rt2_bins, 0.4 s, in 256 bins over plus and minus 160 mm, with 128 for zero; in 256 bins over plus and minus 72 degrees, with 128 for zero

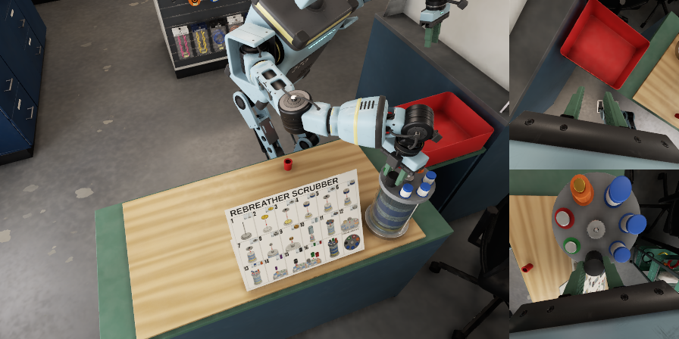R 650 -303 302, 0 0 -100, 97 -25 0, 32. L 456 303 374, 25 -4 -97, -14 -99 0, 36. Base. Camera 781 -981 1084, -45 43 -78, 73 68 -5

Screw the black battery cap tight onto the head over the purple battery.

0 128 128 128 129 128 44 194 128 128 128 128 128 128 172 128 128 128
